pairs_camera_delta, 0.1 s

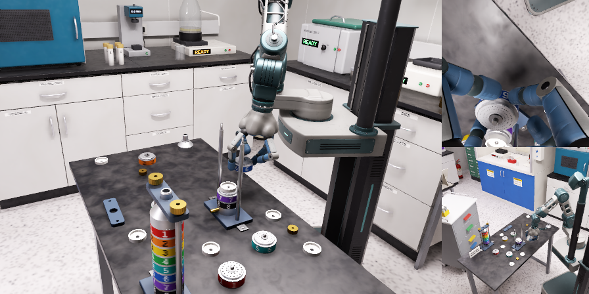R 92 44 1049, -12 92 37, 49 38 -78, 47, tips 0 -33 128, 1 0 149, 0 33 127, -70 0 158. Base. Camera 573, 4 -91 -42

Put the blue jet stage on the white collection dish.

position x=+2 y=+2 z=-49 rotation rx=-0.1 ry=+0.3 rz=-0.6 thumb thumb_x=+0 thumb_y=+0 thumb_z=+0 index index_x=-11 index_y=+0 index_z=-8 middle middle_x=+0 middle_y=+0 middle_z=+0 ring ring_x=+15 ring_y=+0 ring_z=+1 | base forward=+0 left=+0 turn_left=+0.0
